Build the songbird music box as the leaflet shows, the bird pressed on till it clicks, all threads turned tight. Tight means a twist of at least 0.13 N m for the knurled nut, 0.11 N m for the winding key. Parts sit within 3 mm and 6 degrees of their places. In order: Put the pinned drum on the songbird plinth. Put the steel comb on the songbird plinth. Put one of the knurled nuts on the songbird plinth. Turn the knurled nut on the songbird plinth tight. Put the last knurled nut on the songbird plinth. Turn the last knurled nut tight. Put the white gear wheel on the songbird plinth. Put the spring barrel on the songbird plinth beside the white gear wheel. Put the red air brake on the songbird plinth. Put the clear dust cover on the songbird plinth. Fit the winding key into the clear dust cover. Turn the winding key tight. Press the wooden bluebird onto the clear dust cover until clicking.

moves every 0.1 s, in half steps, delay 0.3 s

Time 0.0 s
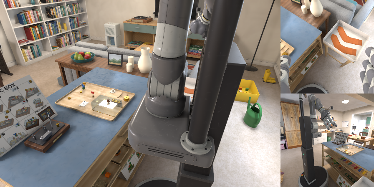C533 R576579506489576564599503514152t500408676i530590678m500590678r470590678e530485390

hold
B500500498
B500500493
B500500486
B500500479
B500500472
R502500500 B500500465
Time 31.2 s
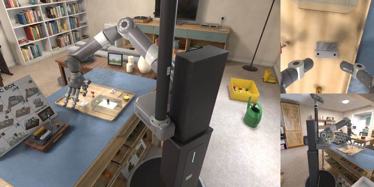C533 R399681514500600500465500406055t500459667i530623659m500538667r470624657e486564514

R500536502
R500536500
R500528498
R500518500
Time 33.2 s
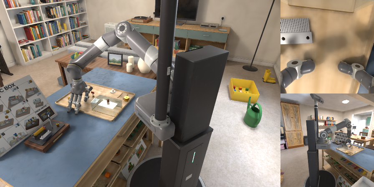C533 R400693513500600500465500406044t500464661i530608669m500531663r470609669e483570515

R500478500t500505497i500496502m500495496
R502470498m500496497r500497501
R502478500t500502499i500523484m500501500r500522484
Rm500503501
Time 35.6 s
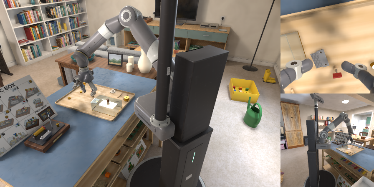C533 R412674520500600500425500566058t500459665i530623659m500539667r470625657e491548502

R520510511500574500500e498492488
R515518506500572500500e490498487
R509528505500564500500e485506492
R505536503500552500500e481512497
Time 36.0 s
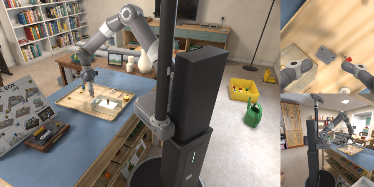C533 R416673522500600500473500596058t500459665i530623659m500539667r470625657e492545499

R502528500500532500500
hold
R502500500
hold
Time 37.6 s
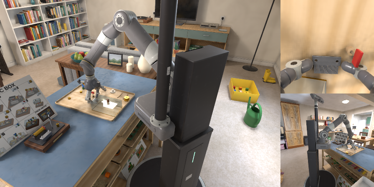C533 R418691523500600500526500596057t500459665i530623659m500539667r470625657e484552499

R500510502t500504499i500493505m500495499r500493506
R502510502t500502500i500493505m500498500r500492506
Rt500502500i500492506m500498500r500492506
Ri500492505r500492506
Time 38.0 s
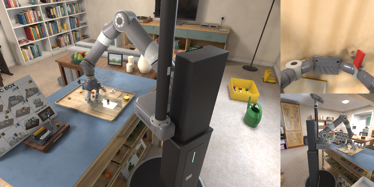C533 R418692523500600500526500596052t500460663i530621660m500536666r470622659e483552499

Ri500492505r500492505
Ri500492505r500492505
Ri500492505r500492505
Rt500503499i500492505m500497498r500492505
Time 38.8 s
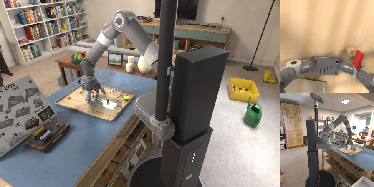C533 R418692523500600501526499596050t500461662i530607670m500534665r470608670e483552499

R500496498
R500490498t500503499i500496502m500496498r500496502
R500484500
R500476500
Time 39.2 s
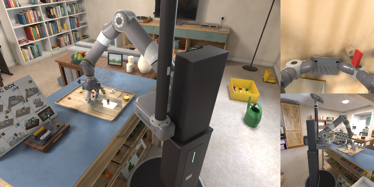C533 R419691523500600502526498596049t500462662i530604672m500535664r470604672e483551498

R500466500
R502458500
R500460500
R500476500
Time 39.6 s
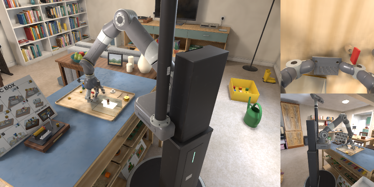C533 R418688523500600501526499596050t500462662i530601674m500535664r470600674e485550498

hold
hold
hold
R491474481503482504500
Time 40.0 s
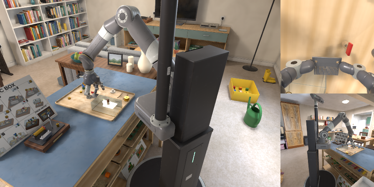C533 R419681523500600501526499596050t500462662i530600674m500535664r470600674e488546496

R482450458505462509500
R475444435513450518500
R471456419517442524500e539452458
R470468415520438528500
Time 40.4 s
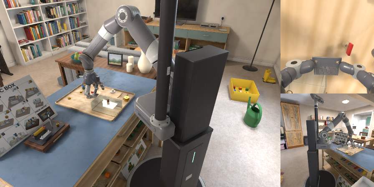C533 R418679522499600501521499598050t500462662i530600674m500535664r470600674e488544495

R471476419522436527500
R469480422521436521500
R467482422520436515500
R467484424519434507500
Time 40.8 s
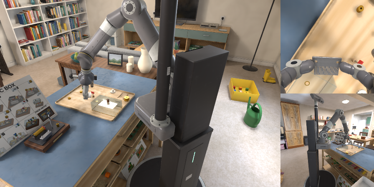C533 R411669506480598509480487597050t500462662i530600674m500535664r470600674e496534486

R469484424520432501500
R467484426522432497500
R465486424520434497500
R467486426520434497500
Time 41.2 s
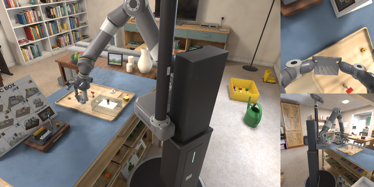C533 R404665488464593510438468572050t500462662i530600674m500535664r470600674e498530479

R468486428522434499500
R467486426522434499500
R465486424520434499500
R465490424520434495500e468526517
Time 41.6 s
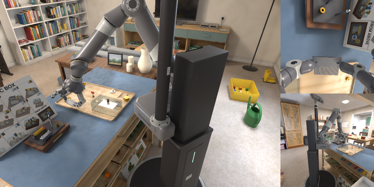C533 R396661472461592505411461526050t500462662i530600674m500535664r470600674e496531478

R465492424521434489500e456536520
R463494424518436481500e440552520
R461498423515438476500e426564506
R461508425512442470500e413576484
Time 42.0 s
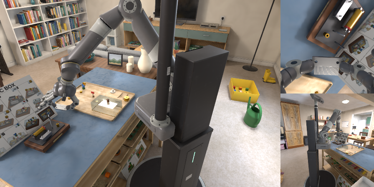C533 R389659455462592501411463472050t500462662i530600674m500535664r470600674e490535479

R461518423511442466500e405586459
R466536430508444469500e406592446
R474554441506450473500e420592445
R485560464504462483500
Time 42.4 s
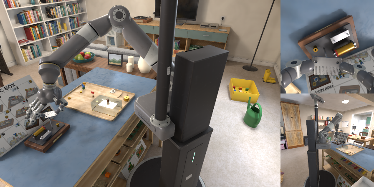C533 R381659438480598498430484430050t500462662i530600674m500535664r470600674e475549480

R494554485501476494500
R500530498500490500500
R500508502
R500500500
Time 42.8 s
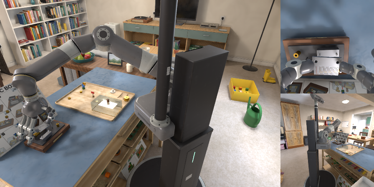C533 R376669425501600499459500409050t500462662i530600674m500535664r470600674e458568469

hold
R500498500500498500500
R500502500500498502500
R500506500503498504500
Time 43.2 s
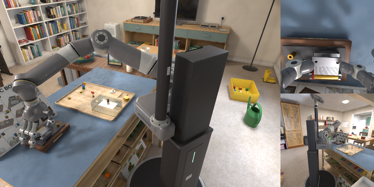C533 R376673425501600499463500407050t500462662i530600674m500535664r470600674e457570469

R500506502
R500506500
R500508500
R500510500
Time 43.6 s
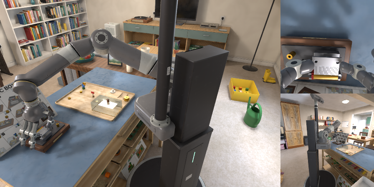C533 R375674425500600500464500407050t500462662i530600674m500535664r470600674e457570469

hold
hold
hold
R500506500
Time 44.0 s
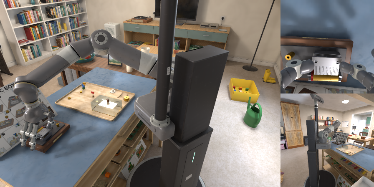C533 R375676425500600500464500407050t500462662i530600674m500535664r470600674e456571468

R500512500
R502512502
R502508502t500502499m500497499
Rt500501500m500499500
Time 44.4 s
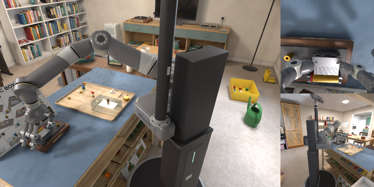C533 R375677425500600500464500407050t500462662i530600674m500535664r470600674e456571468

Rt500499501m500501501
Rt500498504m500502504
Rt500498503
R500502500
Rm500500502
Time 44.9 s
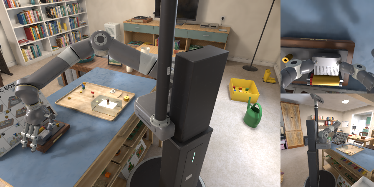C533 R375678425500600500464500407053t500461663i530600674m500537665r470600674e456572469

Rt500501500
hold
R500498500t500501499
R500496500t500499500
hold
R500498500t500499501
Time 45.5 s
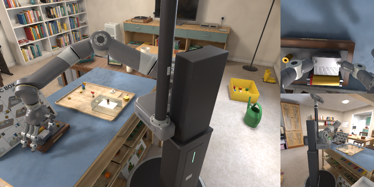C533 R375679425500600500464500407055t500460665i530600674m500538668r470600674e456572468

Rm500499500
hold
R500494500
R500466500
R503436506500500502500t500501500m500500499
R517434536499502506500t500500501i500502499r500502499
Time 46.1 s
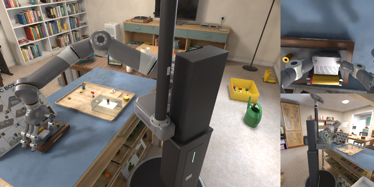C533 R375678425500600500464500407056t500459666i530600674m500538668r470600674e456571468

R532450568498506514500t500502497i500524483m500499494r500525483
R538474586497510525500t500512492m500491492e576428578
R540490583496510533500m500490493
R540498587499510535500m500490497
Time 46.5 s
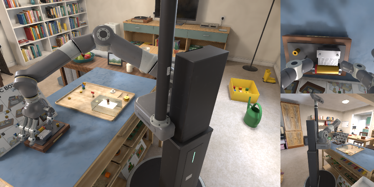C533 R377668428497600500464499407055t500459666i530601674m500537668r470600674e460564471

R540500599501512536500
R538502610500514532500t500502499m500495500
R530502615501514518500t500502501m500496500
R517502619503516506500t500503501m500500499
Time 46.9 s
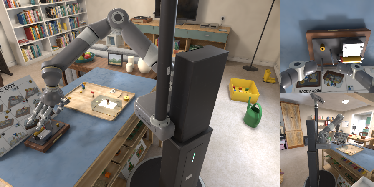C533 R384664447475597500458489410035t500469658i530624658m500528660r470624657e478548486

R500502619504518501500t500505500i500498502m500498499r500499501
R490502618502518502500t500501500i500501500m500499500r500499500e511514539
R480504618502518502500e502526544
R468506616501516496500t500501499i500496504m500496499r500498502
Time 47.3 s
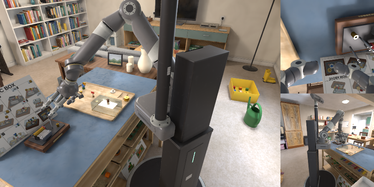C533 R390664472460592505451483415028t500472658i530624657m500523660r470625657e492539491

R458506607498514484500t500500499i500499500m500499500r500503497
R455506597493514477500t500502499i500498501m500497499r500503497
R460508576490510475500t500502501i500502498m500502501r500505496
R469510555492508475500i500505496
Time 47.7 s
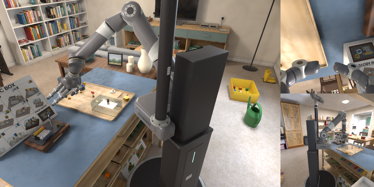C533 R386665498462592511440484422025t500474658i530625657m500522660r470620661e493545501

R472510546493506477500t500501501i500505496m500502501
R470510547493506479500i500504496r500504496
R474514546493506481500
R475522538494506485500r500503497
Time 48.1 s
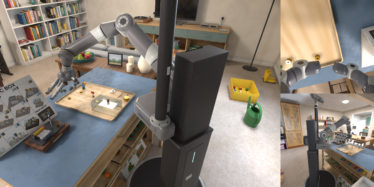C533 R378667515480598507431492428023t500475658i530621661m500521660r470621660e482561508

R477526536496506488500i500504496r500504496
R479528535497504490500
R485536522i500505496
R493544509502502498500i500505496
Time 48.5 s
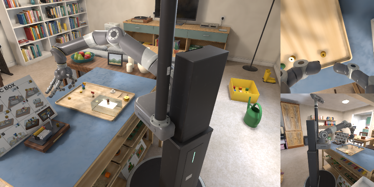C533 R372670525495600501428497431023t500476658i530621660m500522660r470622660e470577505

R498530502502502500500
Ri500501499
R502500502
hold
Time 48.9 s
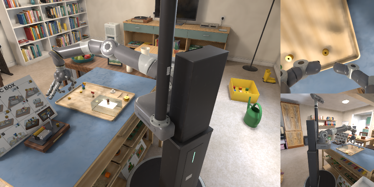C533 R369679529500600499426500433023t500476658i530624658m500522660r470622660e462591502

R500500500
hold
R506504499
R510510499
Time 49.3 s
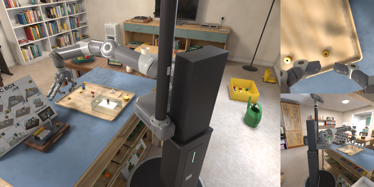C533 R369680529500600500426500433023t500476658i530624658m500522660r470622660e462591502

R508520501
R502532500
R500538500500498500500
R500536500
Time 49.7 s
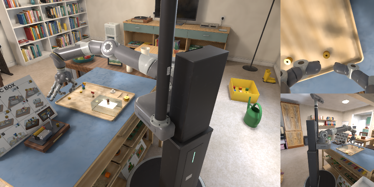C533 R370681529500600500426500433023t500476658i530624658m500522660r470622660e463591503

R500526500
R500516500
R500510500
R500506500
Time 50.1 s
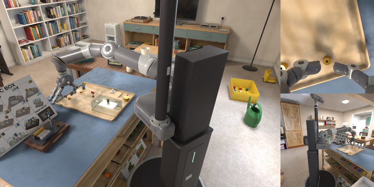C533 R371689529500600500426500432023t500476658i530624658m500522660r470622660e463594504

hold
hold
Rt500505500i500501499m500495500r500503497
hold
